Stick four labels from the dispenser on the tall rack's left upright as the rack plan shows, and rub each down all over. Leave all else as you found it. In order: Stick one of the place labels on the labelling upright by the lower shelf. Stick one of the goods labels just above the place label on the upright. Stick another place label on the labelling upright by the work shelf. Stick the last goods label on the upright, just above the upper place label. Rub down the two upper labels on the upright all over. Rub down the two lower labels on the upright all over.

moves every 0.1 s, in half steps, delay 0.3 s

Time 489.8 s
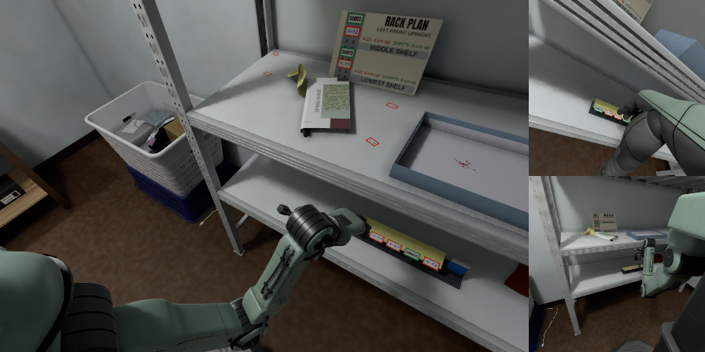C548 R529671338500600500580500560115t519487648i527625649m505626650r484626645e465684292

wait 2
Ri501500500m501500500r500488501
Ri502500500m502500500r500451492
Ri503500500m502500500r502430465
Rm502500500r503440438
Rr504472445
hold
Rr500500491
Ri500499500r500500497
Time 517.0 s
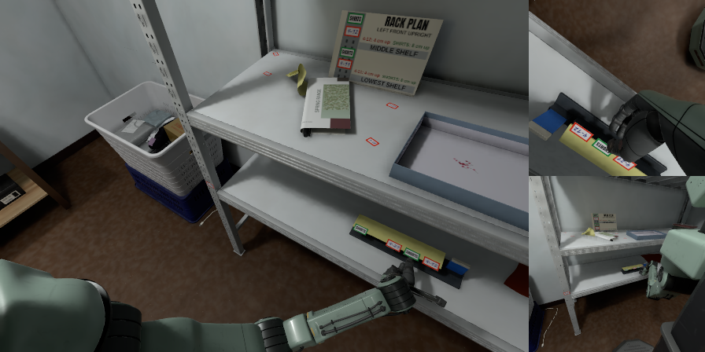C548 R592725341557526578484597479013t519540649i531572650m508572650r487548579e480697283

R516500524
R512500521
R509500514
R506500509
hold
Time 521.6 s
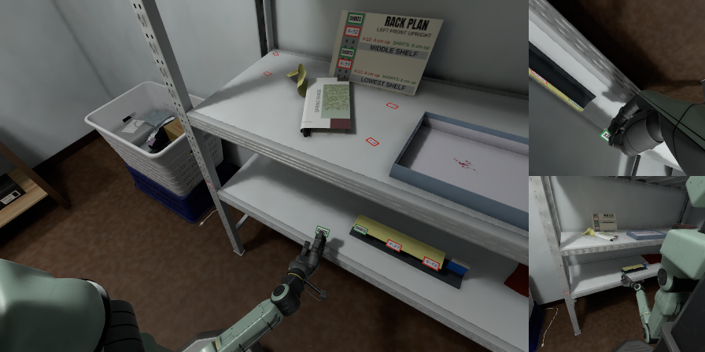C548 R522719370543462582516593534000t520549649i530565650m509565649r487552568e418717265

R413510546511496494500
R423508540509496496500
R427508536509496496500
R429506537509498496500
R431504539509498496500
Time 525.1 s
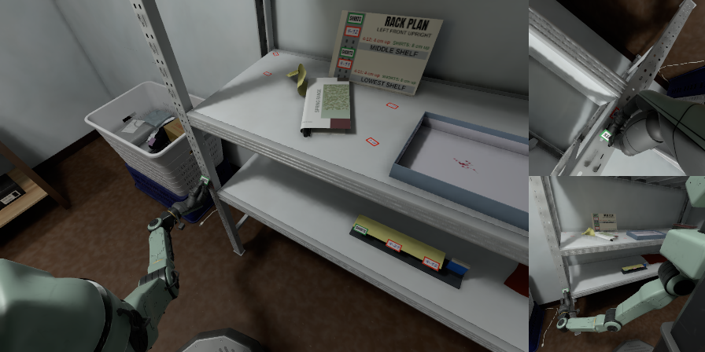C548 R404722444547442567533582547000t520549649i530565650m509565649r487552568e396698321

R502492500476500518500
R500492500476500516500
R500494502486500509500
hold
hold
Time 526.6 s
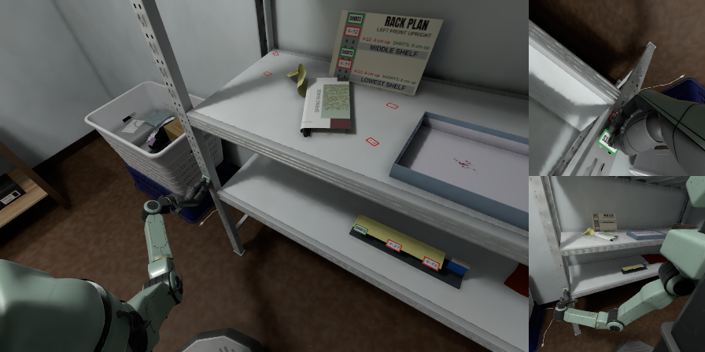C548 R405721445556480580512598517001t519547649i531567651m508567651r487552568e399700318

R502504502487502491500
Ri500503501
Ri500504501
hold
Ri501504501
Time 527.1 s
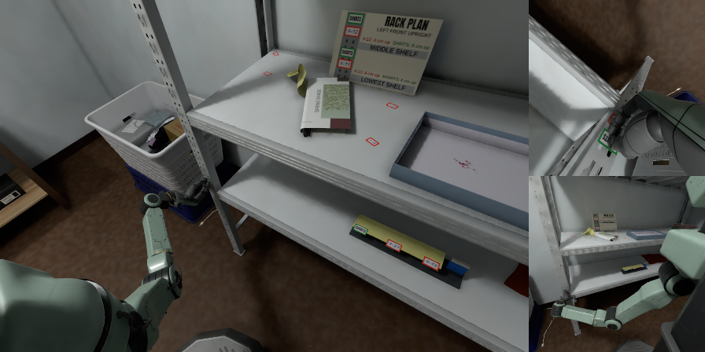C548 R405722446556490582513599503002t520545649i530565649m508568650r487550572e398698322

Ri501504501
hold
hold
R504502501
R504500501497500504500
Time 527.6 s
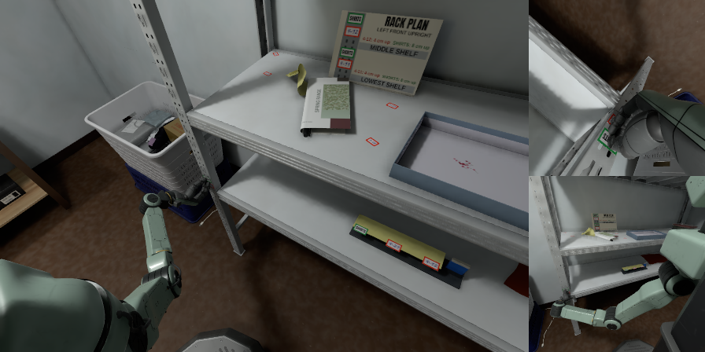C548 R405722446557490582514599503003t520545649i530567649m508568650r487550573e398698322

R504498503490500508500
R503496505486502509500
R503496505488502510500i501504502
R503498505493502507500
R503500505495500503500m500499500
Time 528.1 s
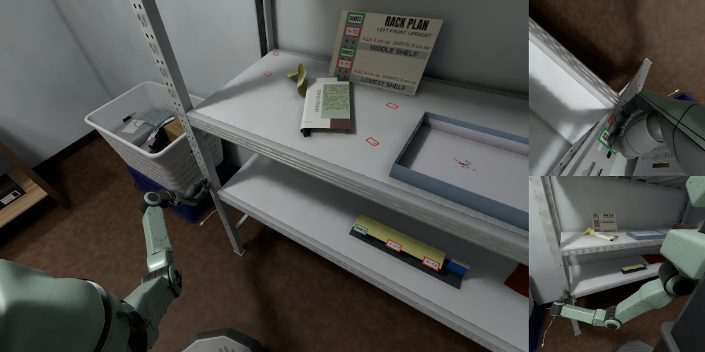C548 R405722446557495582511599499003t520545649i530567650m508568650r487550573e398697323

Ri500501500
Rt499500500i500499500
Rt499499500i499498499
R502502500t499495500i499501499m500503499r500500501
R499504496497500504500t499494500i500502499m500505499r500499504
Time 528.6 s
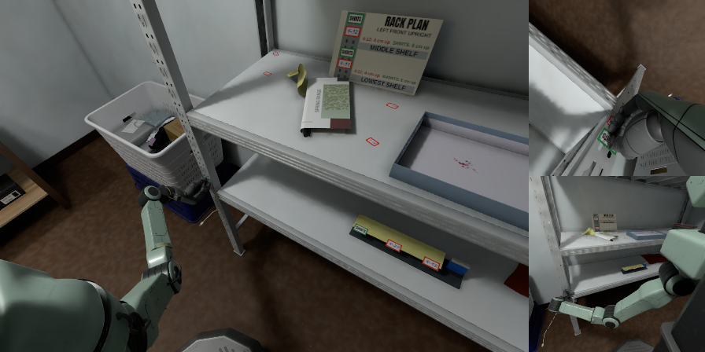C548 R405722446557503582506600493005t520545649i531571651m508568650r487550573e398696325

R489506484t499494500m500504500r500499505
R482508468498500502500t500498500r500499505
R496510460503502496500
R520508459510502492500t501501500
R549510451519502487500r500500501
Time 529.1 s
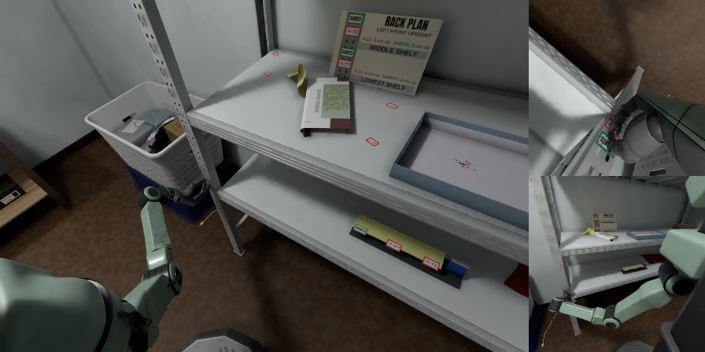C548 R404723443557505582504600491014t519539649i531572650m508572650r487549577e398697324

R568510438526502485500
R579510432529502486500
R583506433529500486500
R584504437529498486500
R588502440529498486500
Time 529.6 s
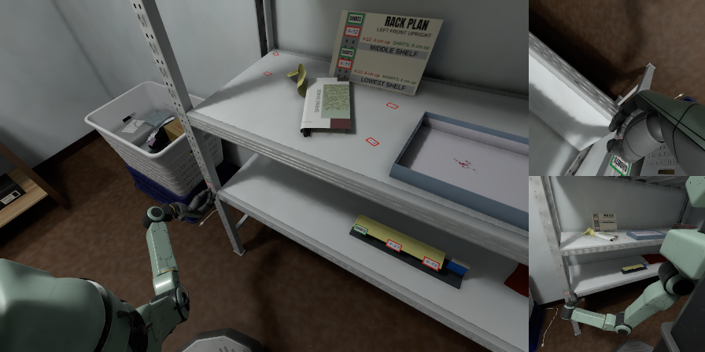C548 R414725429558487580514599506013t520540649i531572650m508572650r487549579e404707308

R589502440527496487500
R591502443523494488500
R592500447520492490500
R594500449518490491500
R595498452512490492500
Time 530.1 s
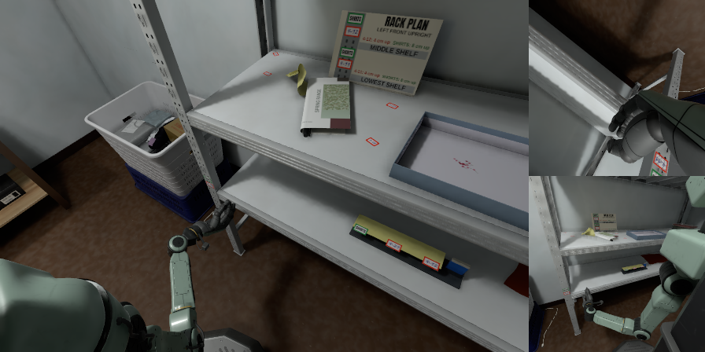C548 R438725412553461575524592531013t520540649i531572650m508572650r487549579e417716282

R595498452510492492500
R593498453507492493500
R588498457505492495500
R580498459503494495500
R571496461501496496500
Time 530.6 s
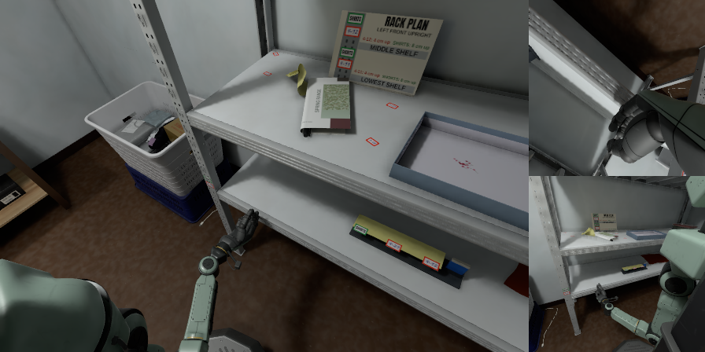C548 R463724399543447573528585545013t520540649i531572650m508572650r487549579e421717262

R568494465500498498500
R566492464503498496500
R565492462501498496500
R565492462500498498500
R571490459500498500500
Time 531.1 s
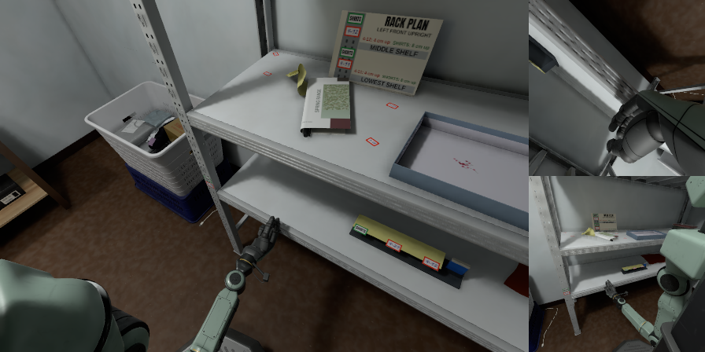C548 R484722388536444574528583549013t520540649i531572650m508572650r487549579e416716256

R581488453498498500500
R586488450498498500500
R589488451496498501500
R591486453493500503500
R591488453493502505500
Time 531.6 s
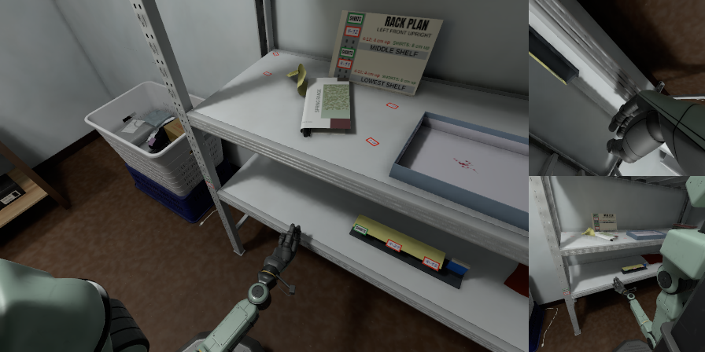C548 R504720376533444576528582549013t520540649i531572650m508572650r487549579e413716258

R593490453491502506500
R595492454488502508500
R595494456486504509500
R594496458484504511500
R592496459481506513500
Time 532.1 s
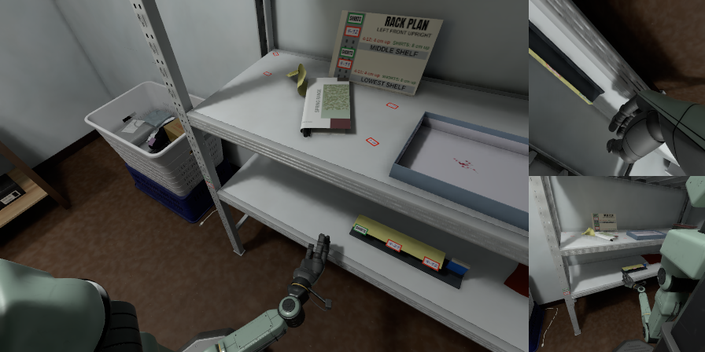C548 R529717363534451580524587543013t520540649i531572650m508572650r487549579e420717267

R594498460479506514500
R594498460476506516500
R594498460474506517500
R594500460472508517500
R595502462470510518500
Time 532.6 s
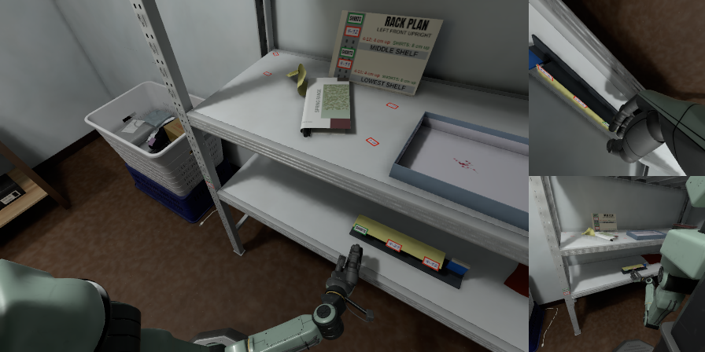C548 R555717351542469586515595527013t520540649i531572650m508572650r487549579e438715273

R595504464470510518500
R595506464470510518500
R594512468472512519500
R594516470472512517500
R581518473476510516500
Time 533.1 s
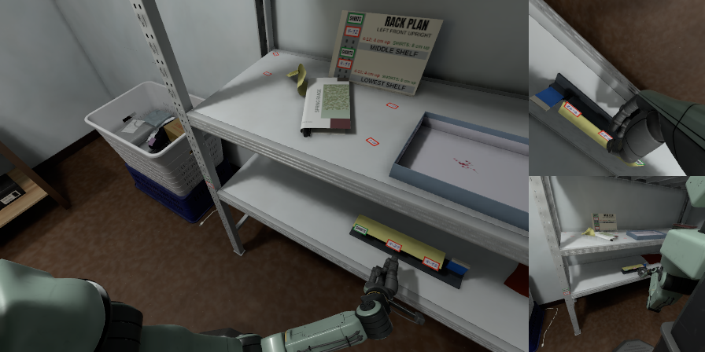C548 R582719340551500586500600500013t520540649i531572650m508572650r487549580e464707276

R561518480482510511500
R537514489489506506500
R515506497
hold
hold
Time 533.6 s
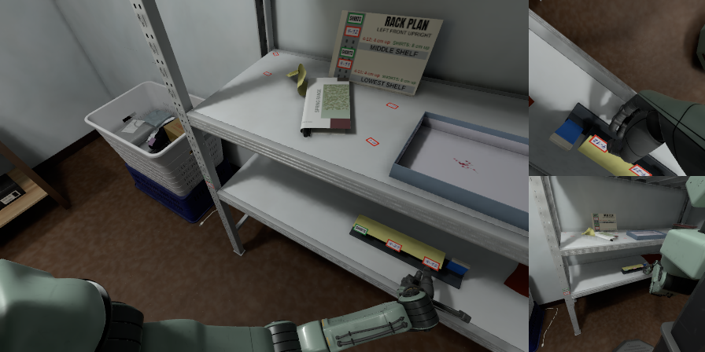C548 R604725333556525579486597480013t520540649i531572650m508572650r487549580e487691280

R498500502
R503500507
R511500516
R516500522
R514500523
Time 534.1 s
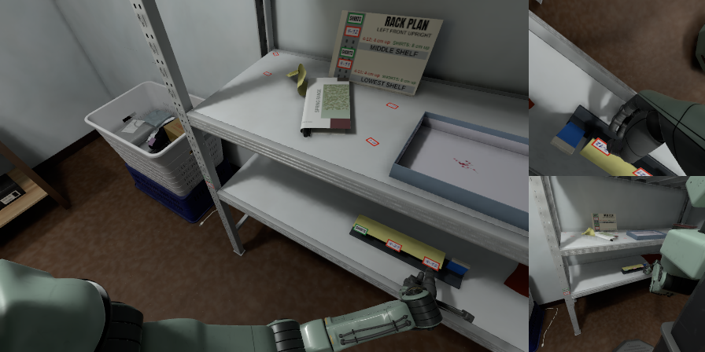C548 R604725332556526578485597479013t520540649i531572650m508572650r487549580e489690280

R511498518
R508500512
hold
R502500502
R500500500
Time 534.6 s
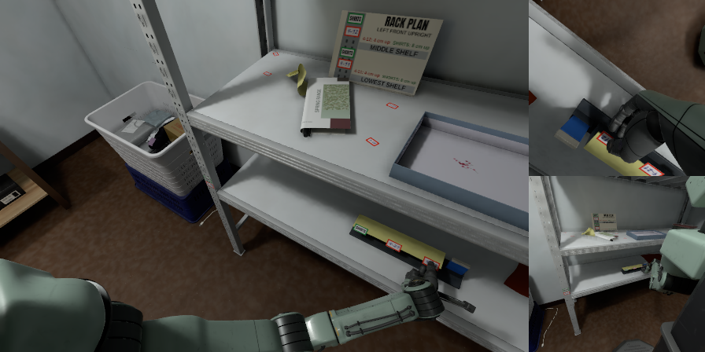C548 R608725338556525579485597479013t520540649i531572650m508572650r487549580e493686283

Rt500503500i500496500m500496500
Rt500505500i500494500m500495500
Ri500494500m500495500
Rt500505500i500494500m500495500
Rt500504500i500495500m500495500
Rt500504500m500495500
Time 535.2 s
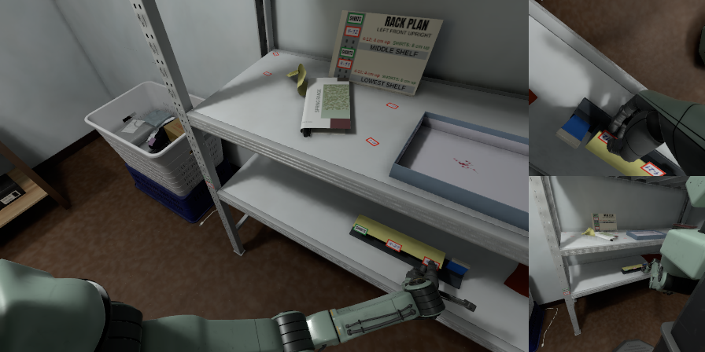C548 R608725338556526578485597479008t520542649i531569650m508569650r487549580e493685284

Rm500499500
Rt500504499i499497499m500499499r500500499
R500498500t500508497i499495498m500497498r500500496
R498496498
R496494497t501508497i499495498m499495498r500500496
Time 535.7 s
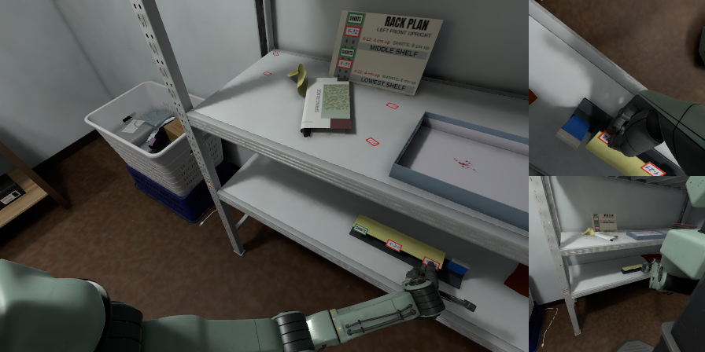C548 R608725338556525578485597479000t520546649i531563651m508564651r487549580e493685284

R497492495r500500497
R494490491r500500497
R489488484r500501497
R484488478
R479488471r500501497
